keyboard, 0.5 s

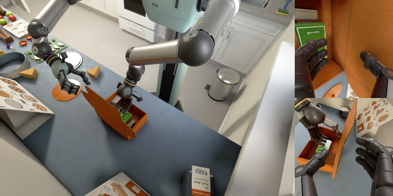R -285 559 461, 74 40 -54, -44 -33 -84, 53, tips 0 -39 145, 23 32 147, 0 32 147, -23 32 147. L -133 687 413, -43 74 -52, -46 -68 -58, 65, tips 0 43 145, 23 -41 146, 0 -40 146, -23 -41 146. Base. Camera 1672, 2 81 58, 100 -3 0

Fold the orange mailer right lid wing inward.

R> r2 s2 i1 e1 l2 x16 thumb 0 9 -2 index 0 -5 -1 middle 0 -5 -1 ring 0 -5 -1
